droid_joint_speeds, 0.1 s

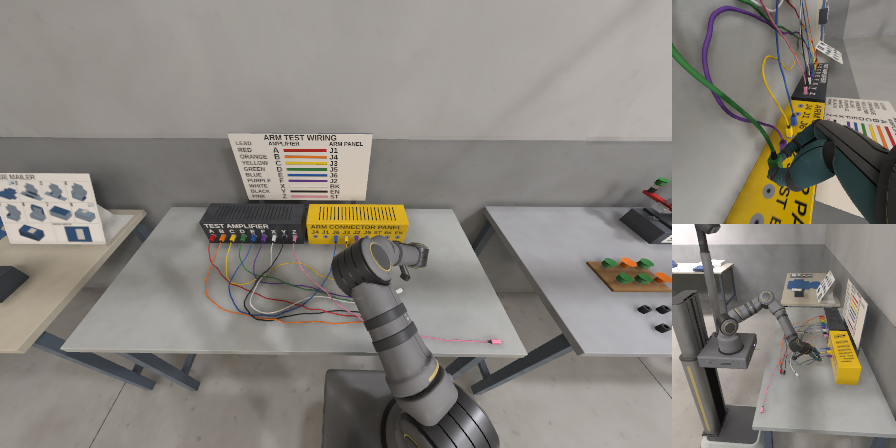R joints -36 63 -54 106 -50 -67 0, 587 20 79, 67 -14 -73, 21 98 1, 3, tips 13 29 104, 13 50 105, 5 38 53. Torso joints 585. Base. Camera 22 161 761, 71 2 -70, 3 -100 0

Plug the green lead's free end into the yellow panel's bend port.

[0.22, 0.27, 0.11, -0.52, -0.17, -0.15, -0.03, 1.00, 0.000, 0.000, 0.000, 0.000, 0.000, 0.000, 0.000, 0.000, 0.000, 0.000, 0.000, 0.000, 0.00]
